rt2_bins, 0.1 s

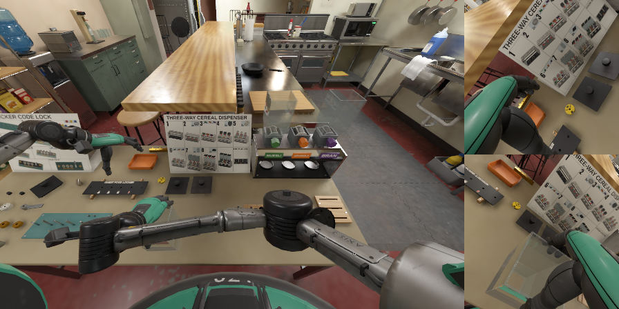R 262 231 988, -1 1 -100, 100 3 -1, 96, tips 15 -9 124, 22 108 123, 4 99 126, -13 99 122, -28 102 103. L 465 387 1042, -1 1 -100, -90 44 1, 96, tips 15 17 120, 21 -111 121, 4 -111 123, -12 -112 119, -28 -109 99. Base. Head 0 45. Camera 87 1 1458, 70 0 -71, 0 -100 0

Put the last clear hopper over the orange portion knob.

0 135 116 135 126 128 128 35 128 128 128 128 128 128 128 128 128 128 128 128 128 128 128 128 128 128 128 128 128 0 128 128 128 128 128 128 128 128 128 128 128 128 128 128 128 128 128 128 128 128
